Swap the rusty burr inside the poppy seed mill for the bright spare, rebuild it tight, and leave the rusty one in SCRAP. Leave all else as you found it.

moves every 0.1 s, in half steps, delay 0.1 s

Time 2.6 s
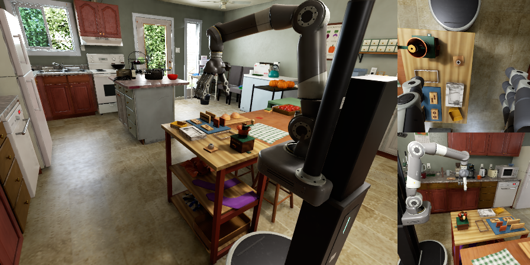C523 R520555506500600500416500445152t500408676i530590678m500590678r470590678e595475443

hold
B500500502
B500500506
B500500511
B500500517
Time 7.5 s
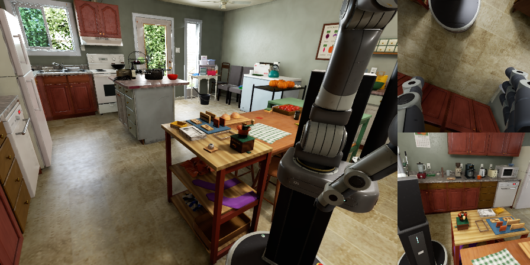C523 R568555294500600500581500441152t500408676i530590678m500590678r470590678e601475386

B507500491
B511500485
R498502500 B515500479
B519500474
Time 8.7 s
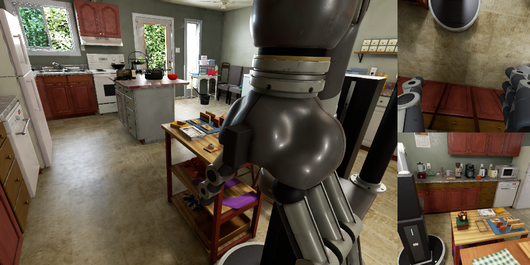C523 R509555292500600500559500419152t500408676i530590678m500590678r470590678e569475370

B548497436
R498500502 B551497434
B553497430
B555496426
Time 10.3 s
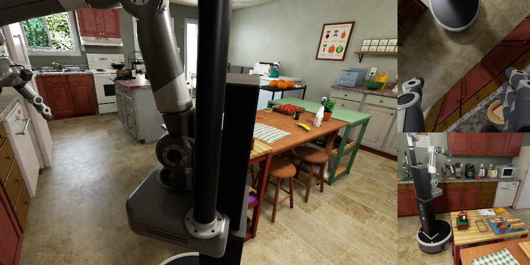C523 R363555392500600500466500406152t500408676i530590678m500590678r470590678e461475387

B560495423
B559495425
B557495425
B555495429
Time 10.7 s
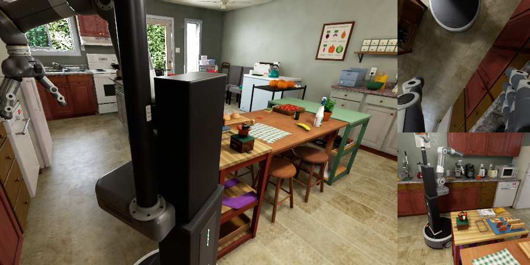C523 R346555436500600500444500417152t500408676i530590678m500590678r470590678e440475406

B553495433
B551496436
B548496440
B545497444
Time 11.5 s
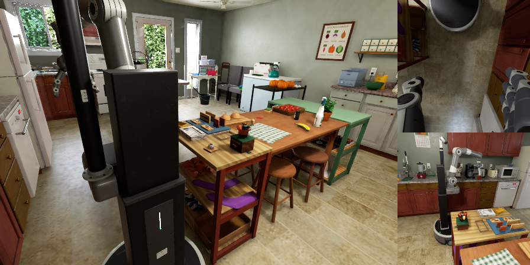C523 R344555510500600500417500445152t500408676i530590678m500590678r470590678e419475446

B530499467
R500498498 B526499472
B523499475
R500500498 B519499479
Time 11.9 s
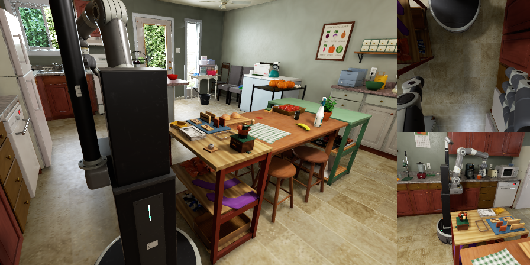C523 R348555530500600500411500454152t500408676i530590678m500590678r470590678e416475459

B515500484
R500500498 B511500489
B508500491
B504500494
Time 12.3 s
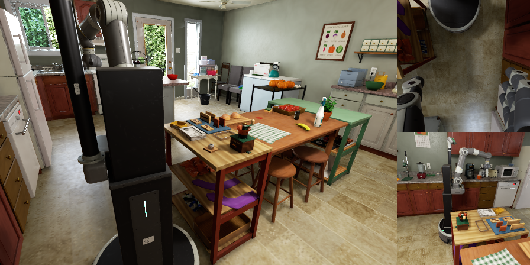C523 R349555538500600500409500458152t500408676i530590678m500590678r470590678e415475465

hold
hold
Ri500501500r500501500 B500500500
Ri500507497r500507497
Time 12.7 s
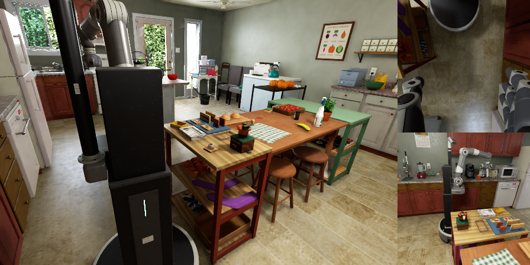C523 R350555539500600500409500458152t500408676i530591678m500590678r470591678e415475465

Ri500517491r500517491
Ri500523487r500523487
Ri500522487r500522487
Ri500519487r500519487
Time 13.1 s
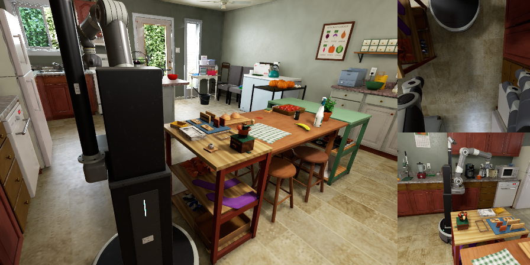C523 R349555539500600500409500458152t500407676i530613666m500590678r470613666e415475465

Ri500512491r500512491
hold
hold
R514500502500502500500t500505500m500495500
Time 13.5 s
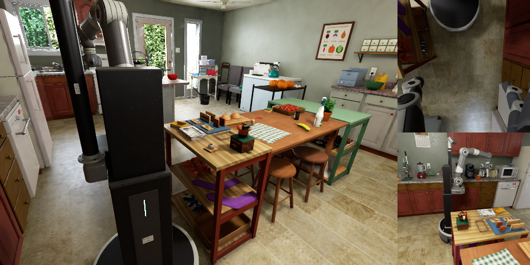C523 R349555539500600500409500458152t500407676i530624657m500590678r470624657e415475465

R533502506500506500500t500512500m500488500
R562502512500514500500t500511500m500489500
R587502516500520500500t500510499m500490499
R607502518500526500500t500508499m500489499
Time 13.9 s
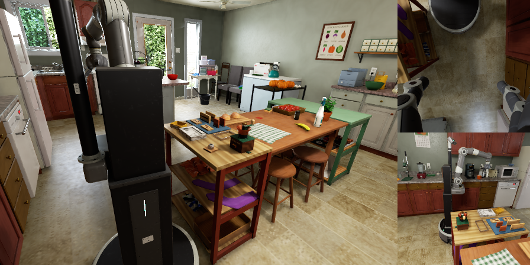C523 R362556541500600500406500467134t500420676i530625657m500577678r470625657e419474461

R622502518500532500500t500507500m500489500
R625504515500536500500t500506500m500488500
R625504513500538498500t500507500m500487500
R625504513500540498500t500507500m500488500
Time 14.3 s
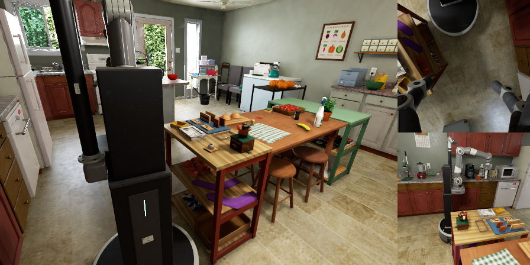C523 R390557544499600500400499493112t500428676i530625657m500562678r470625657e425474453

R625504511500542498500t500508499m500488500
R624506509500544498500t500508499m500488500
R624504507500546498500t500509500m500495500
R626504505500548498500t500509500m500495500
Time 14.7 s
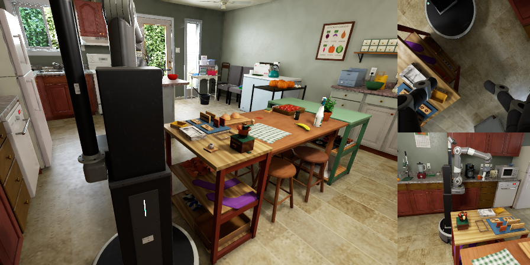C523 R417558546499600500404499527090t500436676i530625657m500549678r470625657e428473449

R626506503500548498500t500510500m500497500
R625506501500548498500t500510500
R625504499500548498500t500510500m500498500
R624504495500550498500t500501500m500494500
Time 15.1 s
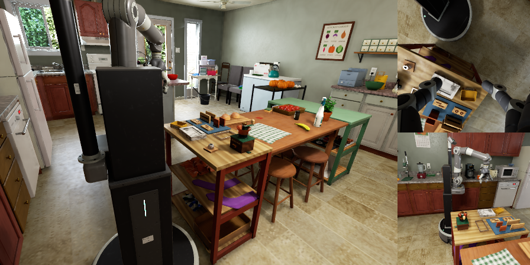C523 R446559547499600500421499561076t500447676i530625657m500547678r470625657e429474450

R624506493500550498500t500509499i500495504m500481497r500495504
R624506493500548498500t500502500i500499500m500497500r500499500
R626506491500548498500t500503500i500501499m500506501r500501499
R626506489500548498500
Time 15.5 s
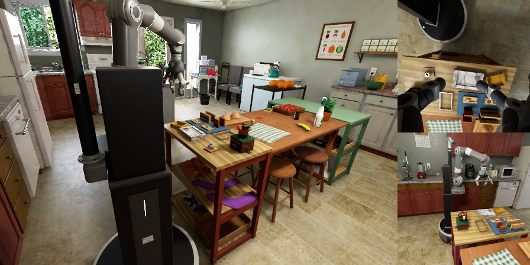C523 R473560545499600500449500586065t500451676i530623658m500540678r470623658e431474458

R625508485500548498500t500501500m500506500
R623508483502546498500
R623508481502544498500
R622506479500542498500
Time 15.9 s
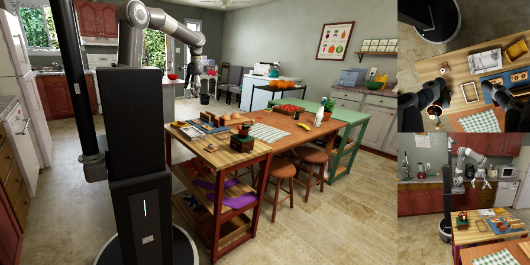C523 R501562541499600500483500599071t500452676i530625657m500546678r470625657e435476470

R622508477500540498500
R622510475500540498500
R622510473502538498500
R621512471502534498500
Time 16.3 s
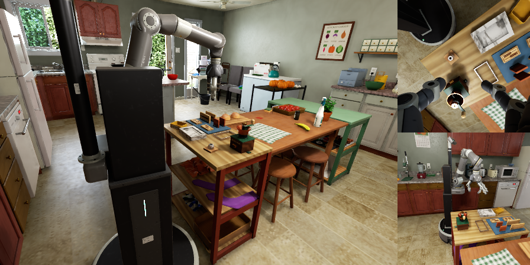C523 R528564535500600500514500599071t500452676i530625657m500546678r470625657e445482484

R621512469500530498500
R609514469500526500500
R591516473502520498500
R564516479502514498500
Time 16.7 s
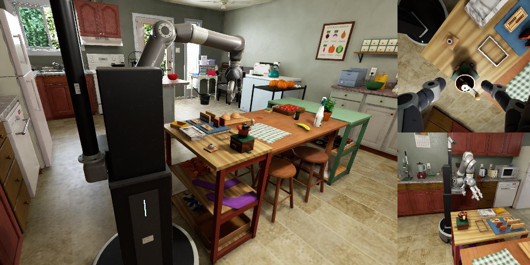C523 R553567528499600500534501594071t500452676i530625657m500546678r470625657e461491493

R535512489502508498500
R514508498
R502502500
hold
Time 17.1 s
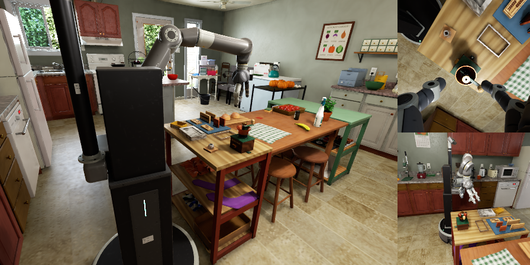C523 R558569527500600500538500593071t500452676i530625657m500546678r470625657e464493494

R498498500500500500500
hold
hold
R506502499500514500500t500504500m500496500
R512506498500532500500t500505500m500495500
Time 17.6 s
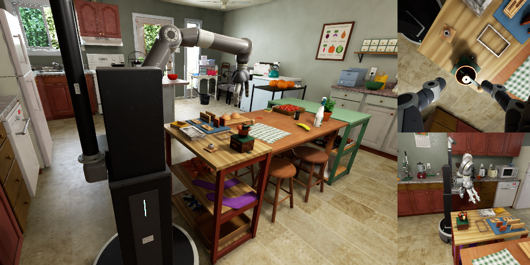C523 R557569527500600500539500592071t500452676i530625657m500546678r470625657e465494495

R518512498500558500500t500505500m500495500
R520516497500582500500t500505500m500495500
R520516497500594500500t500503500i500499501m500495500r500499501
R518516498500600500500t500511498i500495505m500483497r500495505
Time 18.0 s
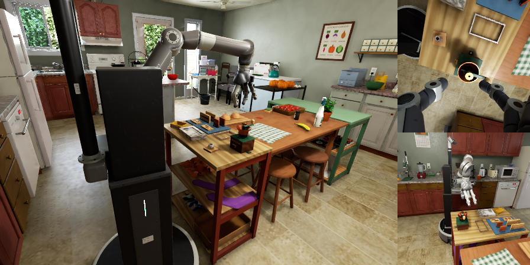C523 R562572526500600500579500561059t500457676i530625657m500540678r470625657e467498500

R518514498500602500500t500503499i500500501m500495499r500500501
R516514496500602498500t500500501i500501499m500503500r500501499e505532538
R514516498500602498500t500497501m500508502e503536540
R514516498500602500500i500502498r500502498e507538537
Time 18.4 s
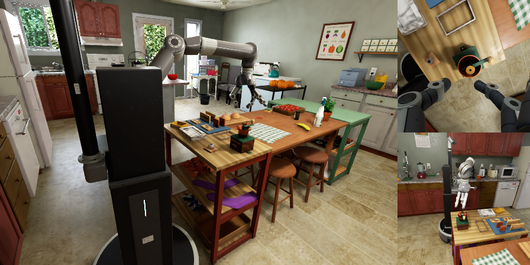C523 R565575525500600499599500487051t500461676i530623659m500535677r470623659e469506508

R514518498500602500500i500504497r500504497
R514518496500602500500
R510520499500602500500i500502498r500502498
R510522499500600498500
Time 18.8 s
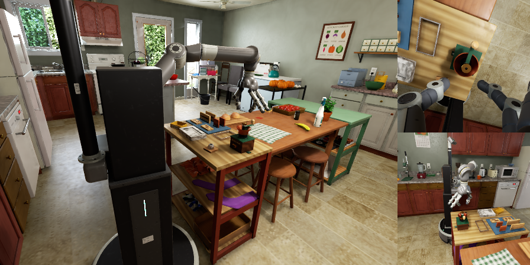C523 R568579525499600500560500420055t500460676i530625657m500538678r470625657e471514515

R508524499500596498500e505548534
R508524497500590500500e506550531
R504522499502566500500
R502516500500540500500
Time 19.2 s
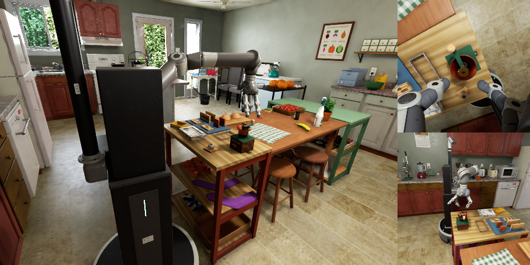C523 R570584525500600500493500400055t500460676i530625657m500538678r470625657e472524522

R500508500500518500500
hold
R500500498500500500500
hold
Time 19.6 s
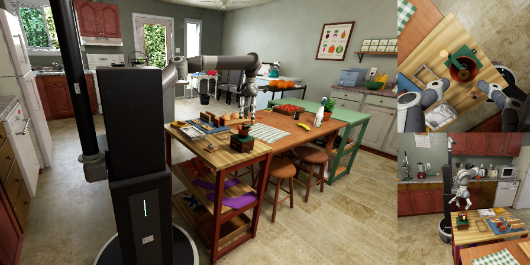C523 R570586525500600500481500402055t500460676i530625657m500538678r470625657e472526522

R500500500500502500500t500504500m500495500
R500502500500514500500t500505500
R498506500500530500500t500505500m500495500
R498512502500556500500i500499501m500495499r500499501
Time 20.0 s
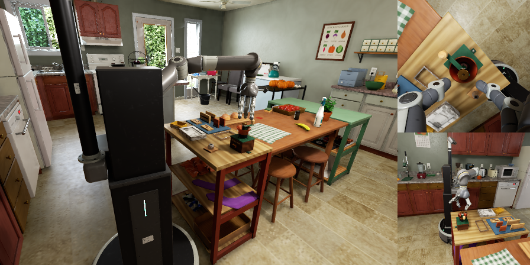C523 R570586525500600500469500405046t500464676i530625657m500533678r470625657e472527523

R500516500500578500500t500509498i500495505m500486496r500495505
R500516500500592500500t500501500i500499500m500499500r500499500e505554524
R498514500500598500500i500501499m500503501r500501499e507560523
R498514500500598500500
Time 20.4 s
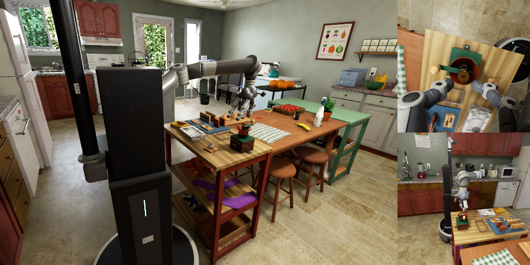C523 R570590525500600500416500446038t500467675i530623658m500529677r470623658e473538528

R500514500500598500500
R500514500500598500500
R500514500500598500500
R500516498500594500500e515560506
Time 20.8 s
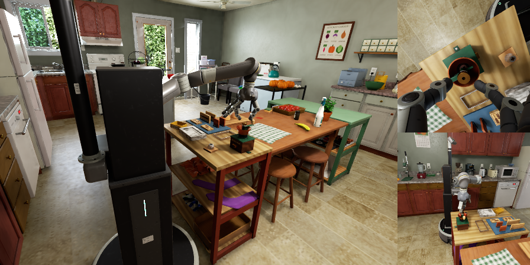C523 R570593525500600500402500519042t500466676i530625657m500531678r470625657e475550531

R500518498500586500500e515558504
R500518500500562500500e514544500
R500518500502536500500
R500520498502516500500
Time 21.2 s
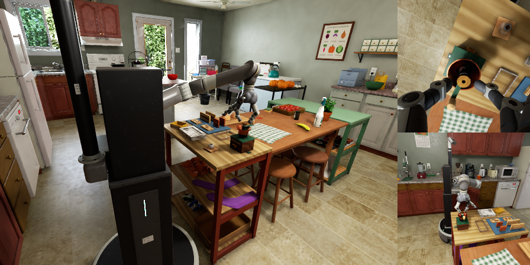C523 R570597525501600500423500563042t500466676i530625657m500531678r470625657e477561532

R500520500500504502500
R500514500
hold
hold
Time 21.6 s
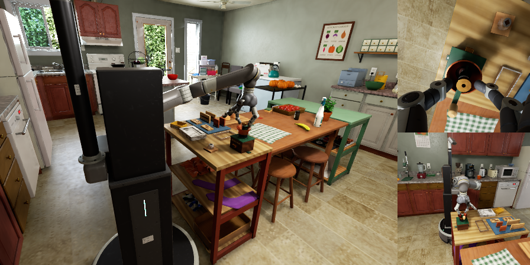C523 R570600525500600500424500565042t500466676i530625657m500531678r470625657e477563532

hold
Rt500504500m500496500
Rt500512500m500489500
Rt500505499i500498502m500493498r500498502
Rt500502500i500499500m500498500r500499500
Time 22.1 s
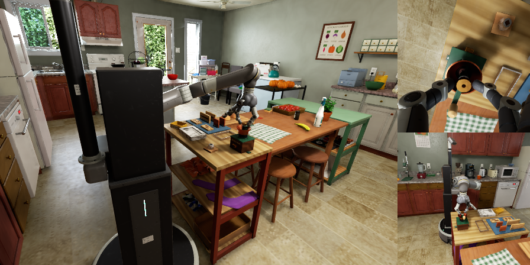C523 R570600525500600500424500565028t500473676i530625657m500524678r470625657e477563532

Rt500505500i500500499m500501500r500500499
Rt500504501i500501499m500501501r500501499
Rt500504500
Rt500505498i500499501m500491497r500499501
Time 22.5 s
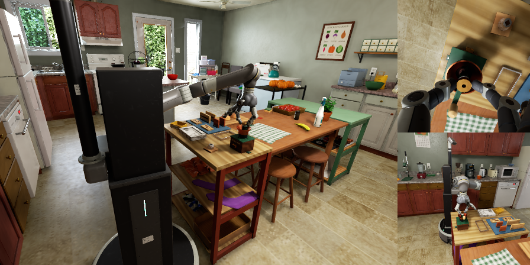C523 R570600525500600500424500565028t500475676i530625656m500526678r470625656e477563532

Rt500512495i500494505m500479492r500494505
Rt500519492i500493506m500469487r500493506
Rt500519492i500492506r500492506
Rt500520492i500492506m500470488r500492506
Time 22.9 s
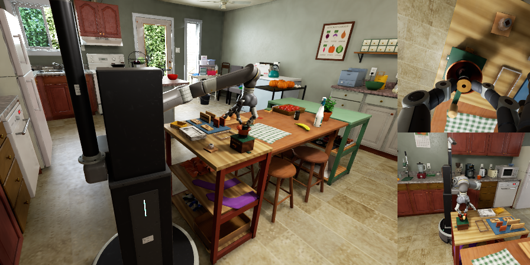C523 R570600525500600500424500565023t500476675i530618662m500523677r470618662e477563532

R498498500500496500500i500492506r500492506
R498498500500486500500i500492505r500492505
R500498500500478500500i500492505r500492505
R498498500500464498500i500492505r500492505
